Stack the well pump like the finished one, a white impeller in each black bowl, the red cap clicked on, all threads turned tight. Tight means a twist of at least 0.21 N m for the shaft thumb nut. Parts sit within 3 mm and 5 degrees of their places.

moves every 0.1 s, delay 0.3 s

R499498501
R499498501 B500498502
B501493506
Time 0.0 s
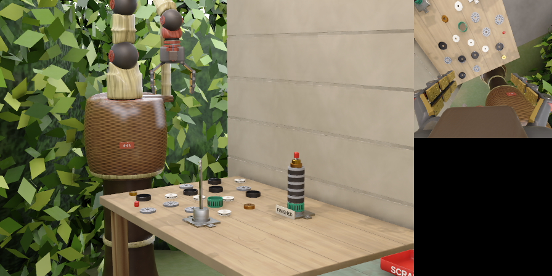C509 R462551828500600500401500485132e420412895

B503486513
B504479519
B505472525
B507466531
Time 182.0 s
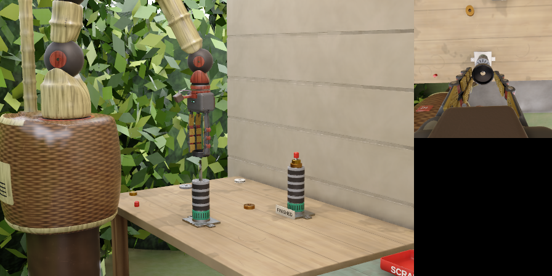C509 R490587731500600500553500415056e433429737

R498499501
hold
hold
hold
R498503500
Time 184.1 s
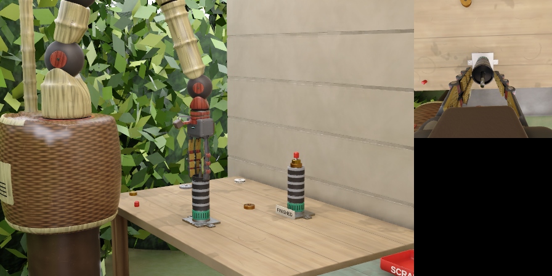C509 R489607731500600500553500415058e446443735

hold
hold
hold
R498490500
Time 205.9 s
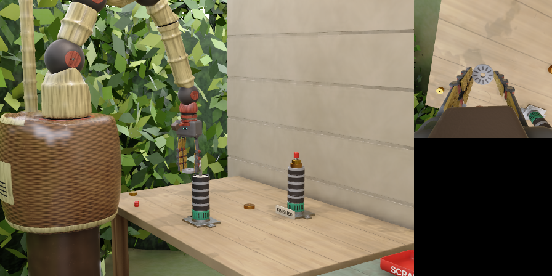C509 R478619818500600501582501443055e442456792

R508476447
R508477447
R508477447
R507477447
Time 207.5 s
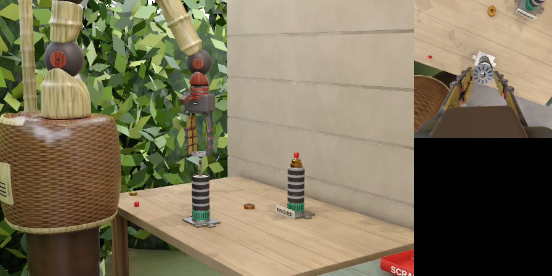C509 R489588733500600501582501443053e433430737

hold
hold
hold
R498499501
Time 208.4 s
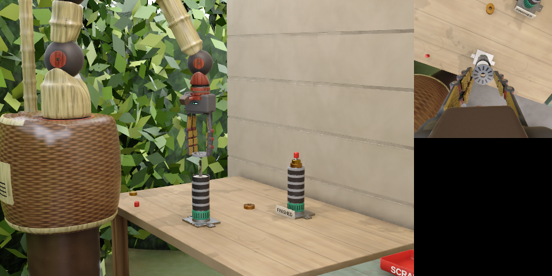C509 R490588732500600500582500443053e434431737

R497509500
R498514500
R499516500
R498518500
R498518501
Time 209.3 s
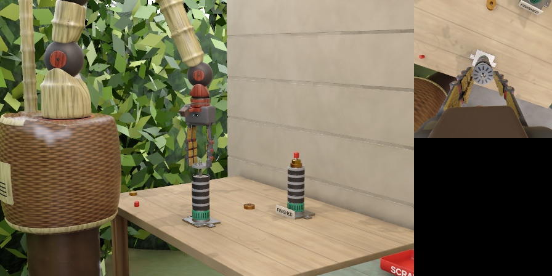C509 R489598732500600500582500443053e441437736

R499504500
hold
hold
hold
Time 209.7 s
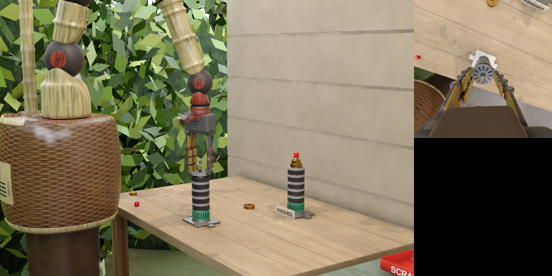C509 R489604732500600500582500443053e444441736

hold
hold
hold
R498491501
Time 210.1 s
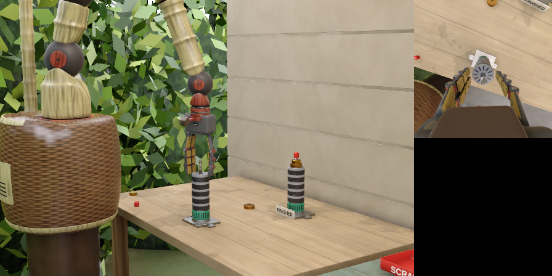C509 R489605732500600500582500443067e444441736

R499482501
R501470502
R503465505
R509474511
R516491518
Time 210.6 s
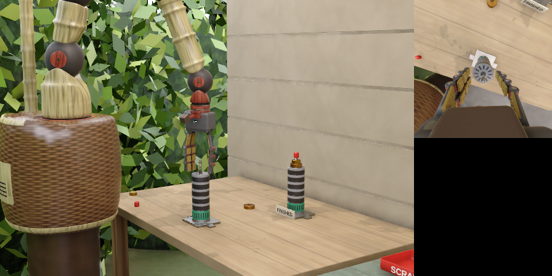C509 R490601732500600500582500443067e442439736

R525509525
R530521530
R530528532
R530528532501500499489
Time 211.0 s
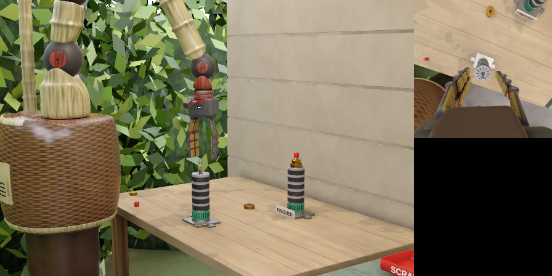C509 R493592736500600500582500443067e439434739

R529528532
R528528532
R529528532
R530528532
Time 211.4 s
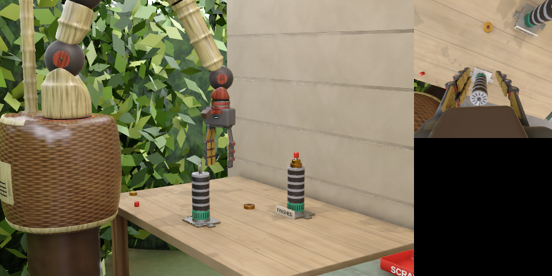C509 R508603749499600500582501443067e452445746

R530531531
R527533528500500499500
R522533523
R515531517
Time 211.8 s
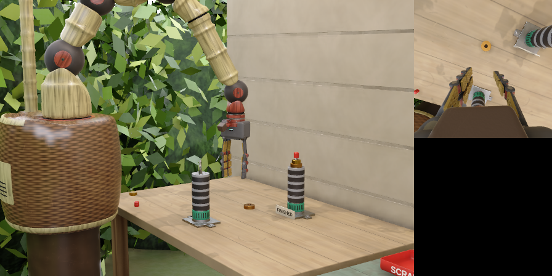C509 R521615763499600500582501443056e463459754

R507524510
R502515503
R500506500
hold
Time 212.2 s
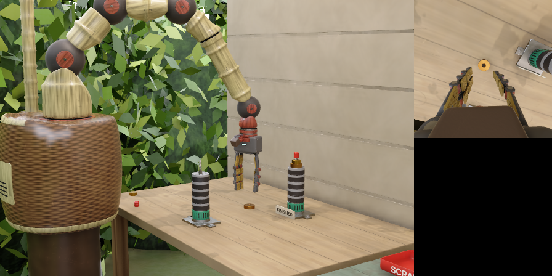C509 R531630773499600499582501443056e472475761

hold
hold
hold
hold
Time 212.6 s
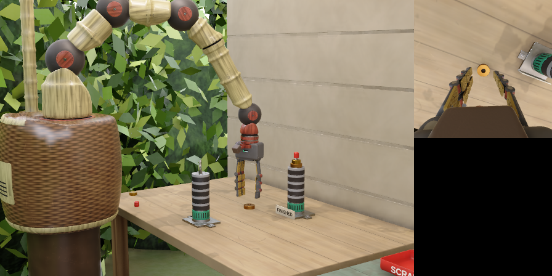C509 R532634774500600500582500443056e473479762

hold
R498505500
R499512499500501500500
R499517499
R500517500500501499500
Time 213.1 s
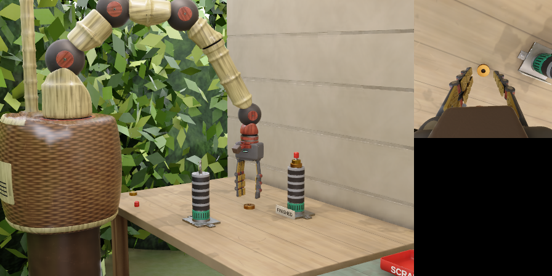C509 R532635774500600500582500443056e473479762

R498513500
R499507500
R499501500
hold
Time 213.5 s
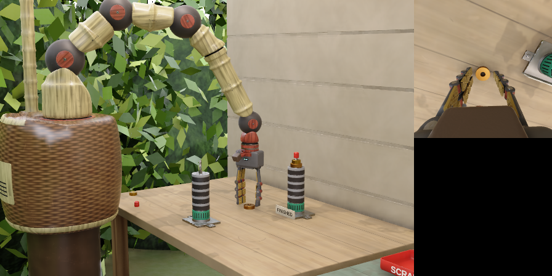C509 R532643774500600500581500441056e475485762

hold
R499498501500500500479
hold
hold
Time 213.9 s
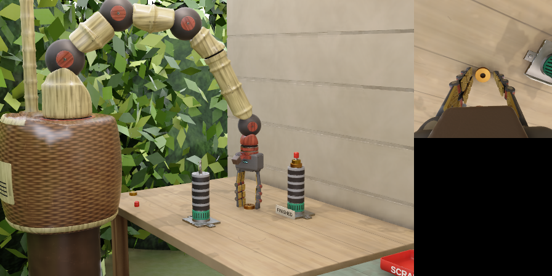C509 R532644774500600500581500441056e475487762

hold
hold
hold
hold
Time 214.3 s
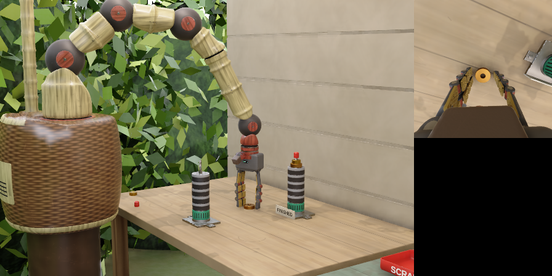C509 R533644774500600500581500441054e475487762

hold
hold
hold
R498490500500500500497
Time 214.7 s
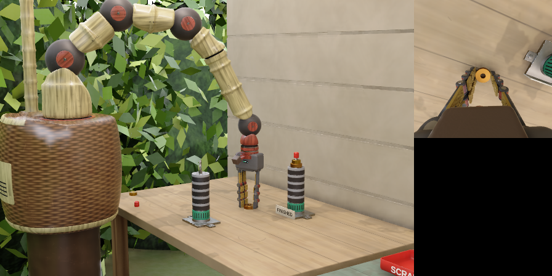C509 R533644774500600500581500441037e475487762

R497480499
R495464495
R489454490
R484449485
R478452480
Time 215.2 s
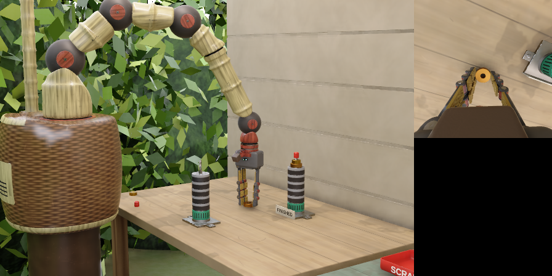C509 R532640774500600500581500441037e474483762

R474456476
R471459473
R469462471
R468463470
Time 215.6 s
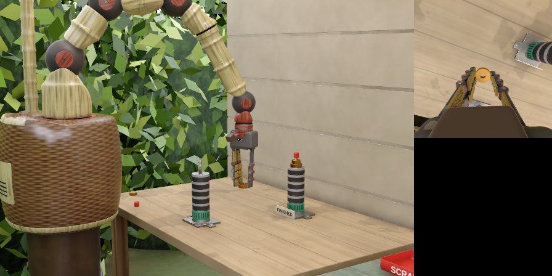C509 R526621768501600500581500441037e466465757

R468464469
R468465469
R466468468
R465471467
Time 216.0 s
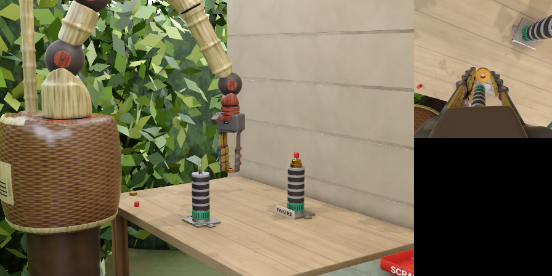C509 R514605755501600501581500442037e455448749

R466478468
R469484471
R477491479
R486496487
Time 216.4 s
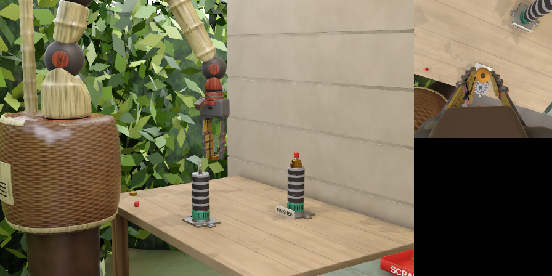C509 R500592742501600501581500441037e441435742

R493499494
hold
hold
hold
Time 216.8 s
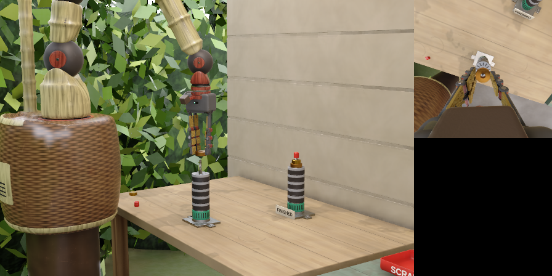C509 R490588732501600500581500441037e433430737

hold
hold
R498502500
R498507501
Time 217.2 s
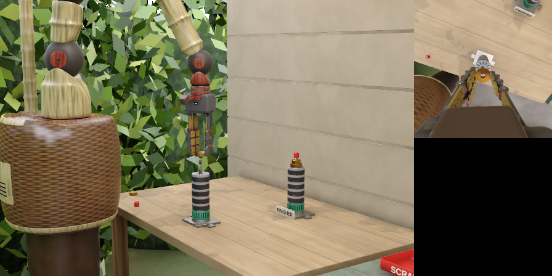C509 R490588732500600500581500442037e433430737

R498511501
R499513500
R499516500
R498518500
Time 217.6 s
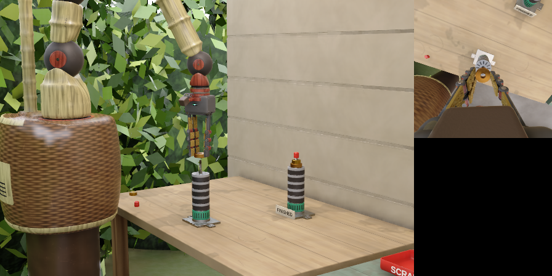C509 R489590732500600500581500441037e435431737

R498515500
R498512500
R498509501
R498507501500500500512
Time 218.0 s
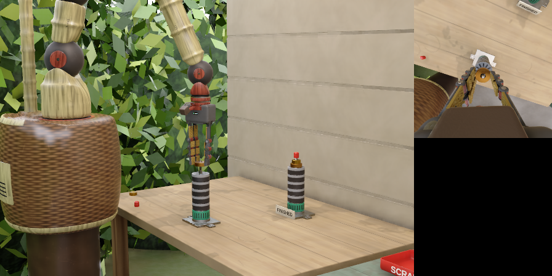C509 R490597732500600500581500441037e440436736

hold
hold
hold
hold
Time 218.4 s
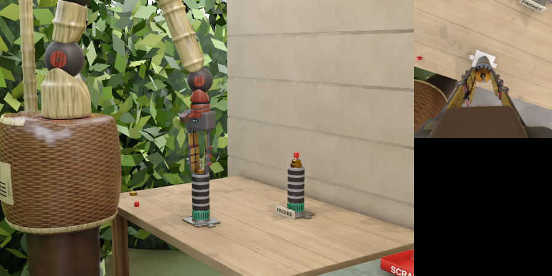C509 R490602732500600500581500441037e443440736

hold
hold
hold
R498491500
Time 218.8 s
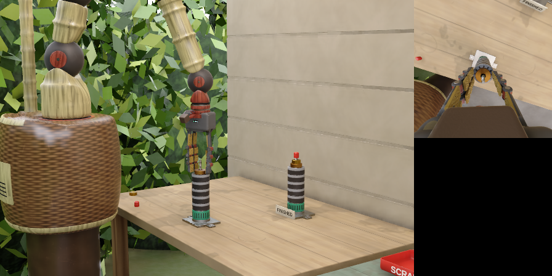C509 R490602732500600500581500442049e443440736

R498482501500499499500
R496471504500497499500
R491467510500496500500
R484476519500496500500
R478491528500495501500
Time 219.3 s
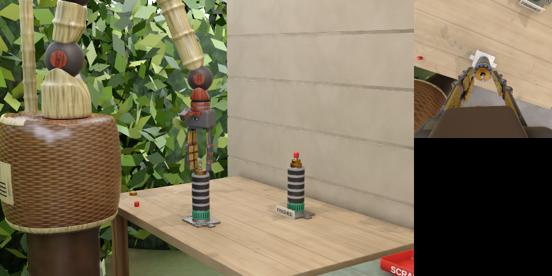C509 R490599732500600500581500442049e441437736

R473505536500495501500
R471513540500494500500
R468516541501494500500
R467516541501494500500
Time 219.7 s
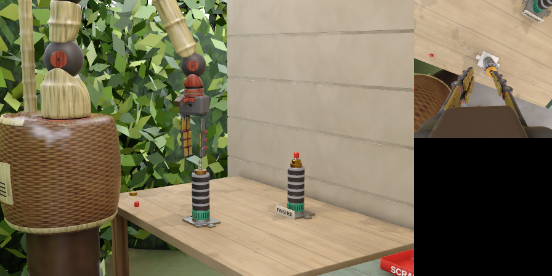C509 R484590740500600500585500447049e432430741

R468516540501494500500
R467517540501494501500
R468517541501494501500
R468517541501494500497
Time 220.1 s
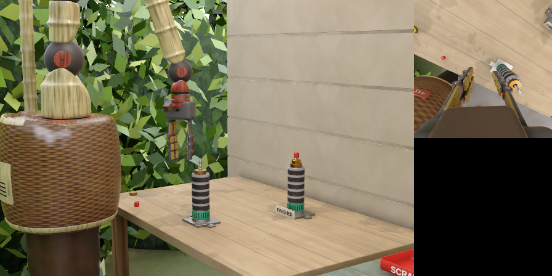C509 R472597757501600499589499455049e430431751

R469516540501494500500
R468516540501494500500
R469517540501494500500
R469517540501494501500
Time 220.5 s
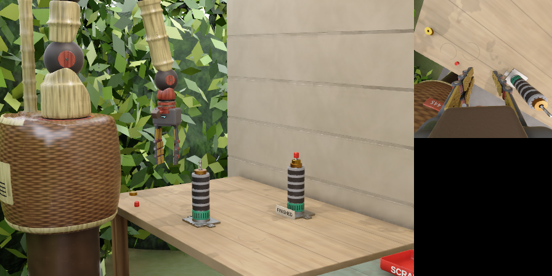C509 R459604775500600499593499463049e429435764

R470516540502494501500
R469517540502494501500
R469517540501494500500
R470517540501494500500
